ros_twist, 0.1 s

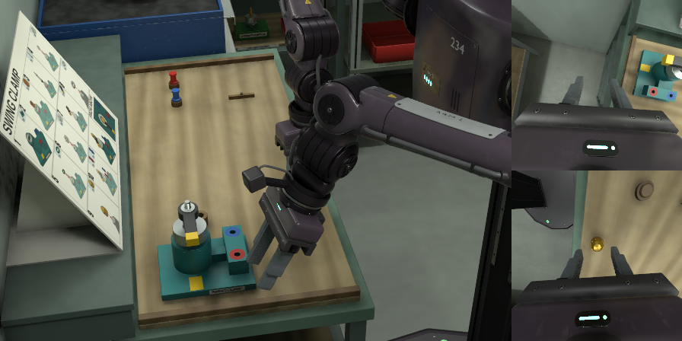R 323 -138 70, 0 0 -100, 100 7 0, 48. L 537 195 188, 47 -3 -88, -6 -100 0, 46. Base. Camera 832 1047 1010, -26 -77 -58, -94 35 -3

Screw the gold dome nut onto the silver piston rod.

right_twist: {linear: {x: 0.003, y: -0.002, z: -0.042}, angular: {x: 0.00, y: 0.00, z: 0.00}}
right_gripper: {position: 0.048}
left_twist: {linear: {x: 0.000, y: 0.000, z: 0.000}, angular: {x: 0.00, y: 0.00, z: 0.00}}
left_gripper: {position: 0.046}
cmd_vel: {linear: {x: 0.000, y: 0.000}, angular: {z: 0.00}}
